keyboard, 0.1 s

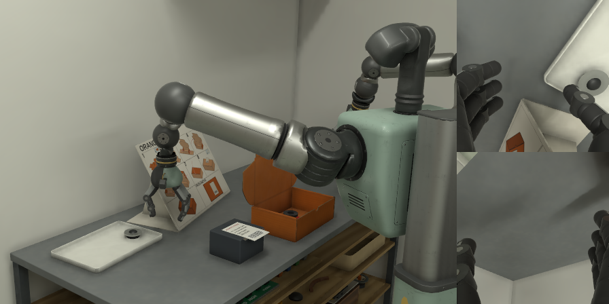R 433 501 1938, -12 94 32, -93 1 -37, 126, tips 0 -76 145, 23 73 147, 0 74 147, -23 74 147. L -168 622 1562, 1 100 -1, -99 1 10, 69, tips 0 44 145, 23 -42 146, 0 -43 147, -23 -42 146. Base. Camera 721, 1 27 96, 100 -2 0

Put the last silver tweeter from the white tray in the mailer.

L> a15 f2 w3 e4
